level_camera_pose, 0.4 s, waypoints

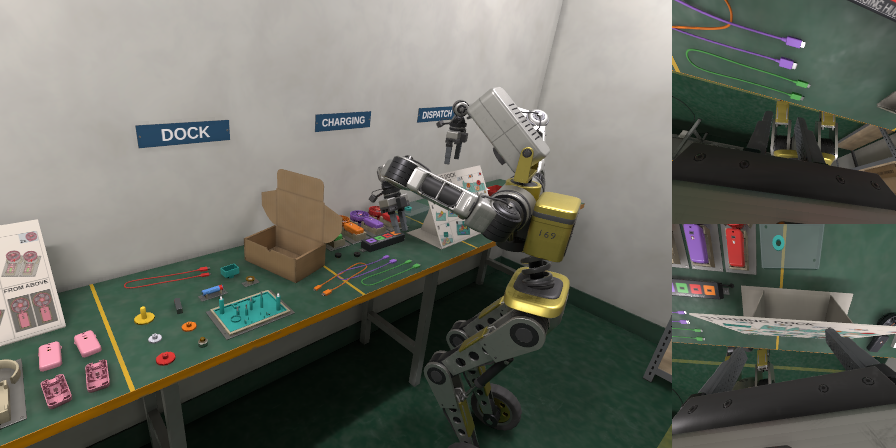R 513 397 1668, 0 100 0, 56 0 83, 110. L 267 587 1337, 30 90 -32, 74 0 67, 31. Base. Camera 1507, 2 40 92, 100 -5 0
R628599667500600500556500583110 L567647584530590468574500567031 B500500500

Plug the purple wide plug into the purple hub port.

L564652583545587480541500591031
